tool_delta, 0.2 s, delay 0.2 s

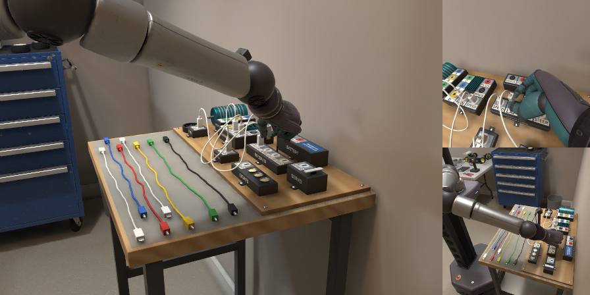R 104 294 899, -24 78 58, 92 0 39, 2, tips 17 36 124, 16 61 125, 6 45 62, -10 43 56, -22 42 51. Base. Camera 1190, -1 34 94, 100 2 0

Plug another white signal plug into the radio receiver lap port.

R500500500500500500498t501507498i501492497m500500500r500500500l500500500 B500500500
